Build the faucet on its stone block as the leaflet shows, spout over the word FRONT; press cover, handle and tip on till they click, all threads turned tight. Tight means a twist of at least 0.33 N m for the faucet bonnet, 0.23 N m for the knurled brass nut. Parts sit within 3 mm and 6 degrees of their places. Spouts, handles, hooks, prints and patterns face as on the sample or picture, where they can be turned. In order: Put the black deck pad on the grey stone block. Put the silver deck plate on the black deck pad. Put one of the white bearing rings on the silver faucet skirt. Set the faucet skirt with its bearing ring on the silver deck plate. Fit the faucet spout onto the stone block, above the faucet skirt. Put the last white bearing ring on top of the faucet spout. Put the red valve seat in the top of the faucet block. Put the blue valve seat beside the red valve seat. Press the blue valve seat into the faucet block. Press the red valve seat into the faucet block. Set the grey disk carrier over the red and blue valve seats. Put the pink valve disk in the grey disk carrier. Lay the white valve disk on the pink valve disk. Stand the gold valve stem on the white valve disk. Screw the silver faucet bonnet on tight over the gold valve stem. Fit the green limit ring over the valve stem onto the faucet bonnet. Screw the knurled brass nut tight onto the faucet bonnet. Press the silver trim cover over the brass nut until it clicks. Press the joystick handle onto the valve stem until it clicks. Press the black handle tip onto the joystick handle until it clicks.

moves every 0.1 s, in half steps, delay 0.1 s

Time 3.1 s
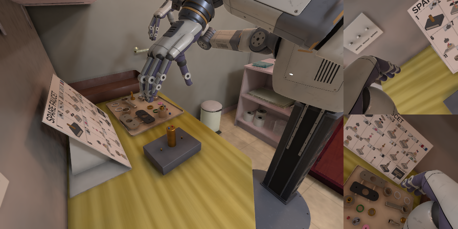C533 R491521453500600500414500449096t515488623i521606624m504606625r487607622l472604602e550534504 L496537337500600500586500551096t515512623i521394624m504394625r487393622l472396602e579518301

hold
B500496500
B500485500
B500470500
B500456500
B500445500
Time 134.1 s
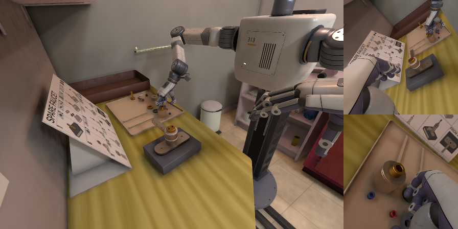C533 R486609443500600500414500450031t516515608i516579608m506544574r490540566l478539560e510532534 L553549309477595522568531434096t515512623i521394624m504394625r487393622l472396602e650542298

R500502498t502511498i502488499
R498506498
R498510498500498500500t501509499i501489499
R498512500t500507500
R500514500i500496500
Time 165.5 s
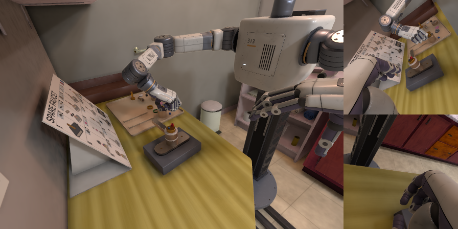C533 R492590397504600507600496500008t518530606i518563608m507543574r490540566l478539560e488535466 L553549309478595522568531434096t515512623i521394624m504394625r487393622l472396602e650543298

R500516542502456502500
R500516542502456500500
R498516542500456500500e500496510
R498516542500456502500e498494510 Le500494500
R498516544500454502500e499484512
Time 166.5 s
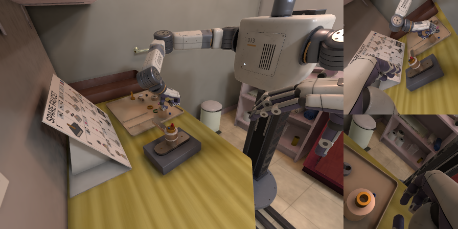C533 R491598418497600506574498568008t518530606i518563608m507543574r490540566l478539560e487530471 L553549309477595522568531434096t515512623i521394624m504394625r487393622l472396602e650542298

R498520542500456502500e499498524
R498522542500456500500e499502524
R498520540498456500500e501498524
R500526538498456500500 Le500506500
R499530530500460500500
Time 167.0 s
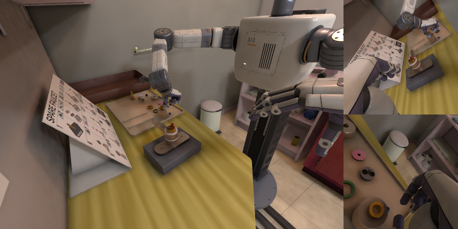C533 R491603428494600503544500590008t518530606i518563608m507543574r490540566l478539560e487529476 L553550309477595522568531434096t515512623i521394624m504394625r487393622l472396602e650542298

R501534518500464500500
R500534508500476500500
R500520502500488500500
hold
hold
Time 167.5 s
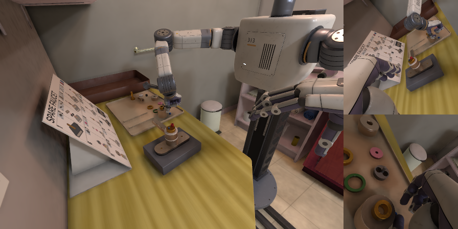C533 R491609431493600502524500597008t518530606i518563608m507543574r490540566l478539560e487530478 L553549309478595522568531434096t515512623i521394624m504394625r487393622l472396602e650543298

hold
R500502500
R500506500
R502512500
R502514500
R502514500
R500512500
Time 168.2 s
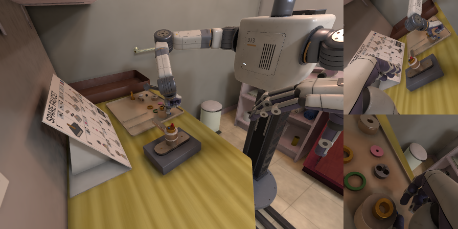C533 R491611431493600502524500597008t518530606i518563608m507543574r490540566l478539560e487531477 L553549309478595522568531434096t515512623i521394624m504394625r487393622l472396602e650543298

R500512500
R500512500
R502514500
R500514500
R500514500
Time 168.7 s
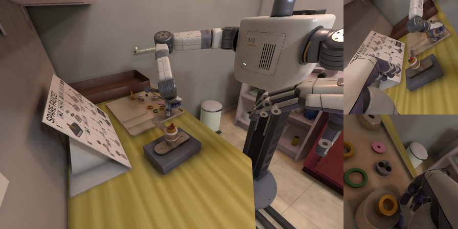C533 R491614431493600502524500597008t518530606i518563608m507543574r490540566l478539560e487533477 L553549309478595522568531434096t515512623i521394624m504394625r487393622l472396602e650543298

R500510500
hold
hold
hold
Rt500505500i500495500
hold
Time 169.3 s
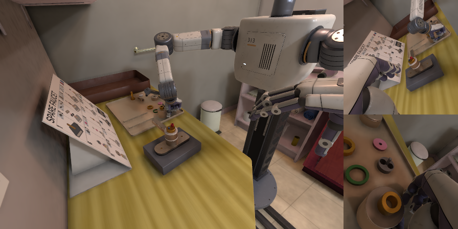C533 R491616431493600502524500597008t518531606i518563608m507543574r490540566l478539560e487534476 L553549309477595522568531434096t515512623i521394624m504394625r487393622l472396602e650543298

Ri501495500
R500502500t500502500i501495500
Rt500498499i500498499
Rt500502498i500496497m500500498r500500498l501500498
Rt501505496i501494496m500500497r500500497
